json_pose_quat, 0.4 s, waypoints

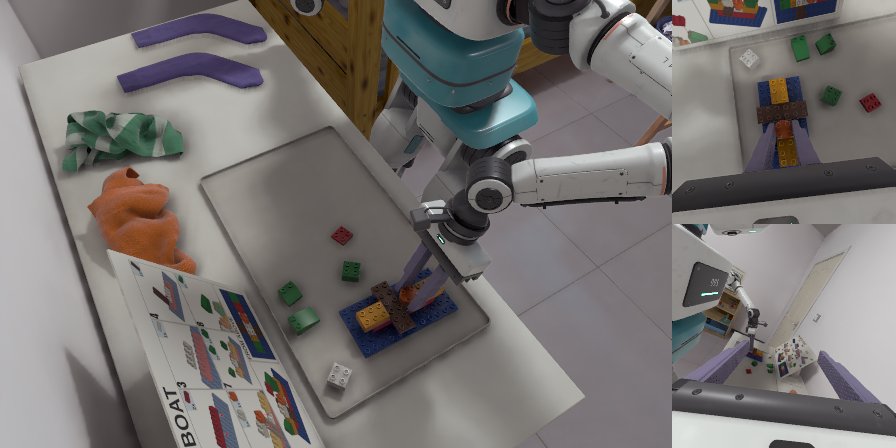R 346 -195 396, 21 97 -7, 91 -17 38, 128. L 369 391 55, 36 -1 -93, -2 -100 0, 30. Base. Camera 667 667 814, -28 -50 -82, -88 48 0
{"right": {"position": [0.346, -0.195, 0.396], "rotation": [0.318, -0.471, -0.560, -0.603], "gripper": 0.128}, "left": {"position": [0.369, 0.391, 0.055], "rotation": [0.002, 0.983, -0.009, 0.182], "gripper": 0.030}, "base": [0.000, 0.000, 0.000]}

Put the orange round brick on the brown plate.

{"right": {"position": [0.347, -0.195, 0.396]}, "left": {"position": [0.369, 0.392, 0.056], "rotation": [0.001, 0.984, -0.010, 0.180], "gripper": 0.046}}
